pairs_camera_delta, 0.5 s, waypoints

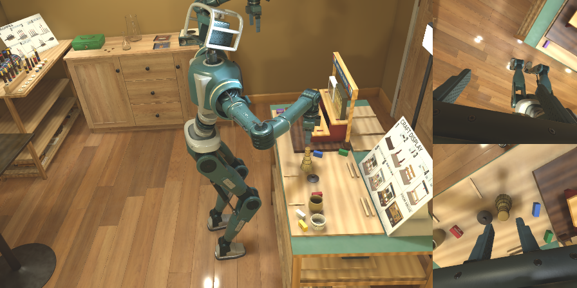R 406 -26 1679, 9 80 60, 28 -60 75, 38. L 210 -645 2085, 9 80 59, 21 57 -80, 110. Base. Camera 2014, -9 -80 -59

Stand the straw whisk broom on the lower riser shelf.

R: position x=+1 y=+19 z=+10 rotation rx=-0.2 ry=+0.0 rz=+0.6 | L: position x=+0 y=+0 z=+0 | base forward=+0 left=+0 turn_left=+0.0
